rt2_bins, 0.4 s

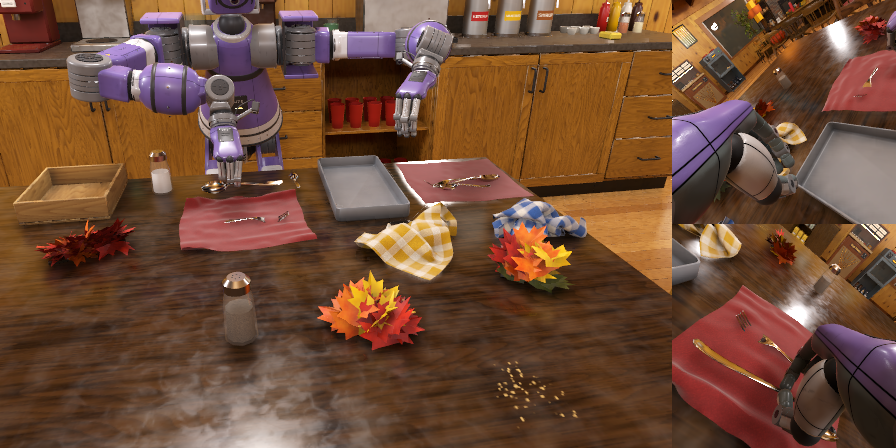R 511 -16 801, 2 0 -100, 100 6 2, 0, tips 17 38 106, 19 52 108, 7 44 67, -10 41 59. L 540 375 923, 14 -10 -98, -80 58 -17, 9, tips 15 -35 123, 21 -58 125, 4 -59 125, -13 -61 122. Base. Camera 1669 21 1258, -89 15 -44, 17 99 0

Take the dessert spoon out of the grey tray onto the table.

0 97 128 126 129 129 128 255 128 128 128 128 128 128 128 128 128 128 128 128 147 90 119 128 128 94 223 128 134 130 128 124 130 128 125 129 128 128 128 128 128 128
